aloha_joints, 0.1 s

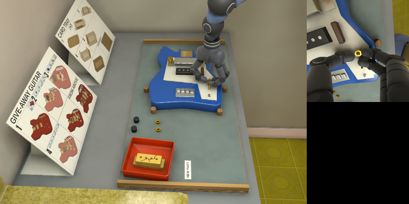R joints 121 46 -122 116 -73 15 -19, 687 -288 61, -1 0 -100, -100 9 1, 10, tips 0 -19 159, 15 17 161, -15 10 159. Torso joints 548. Base. Camera 490 762 911, 29 -68 -67, -93 -35 -5
[2.117, 0.802, -2.134, 2.023, -1.277, 0.267, -0.328, 0.07, 0.000, -0.019, 0.159, 0.015, 0.017, 0.161, -0.015, 0.010, 0.159, 0.548, 0.000, 0.000, 0.000]

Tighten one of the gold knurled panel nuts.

[2.139, 0.797, -2.164, 2.033, -1.257, 0.272, -0.695, 0.12, 0.000, -0.021, 0.159, 0.015, 0.021, 0.161, -0.015, 0.018, 0.160, 0.547, 0.000, 0.000, 0.000]
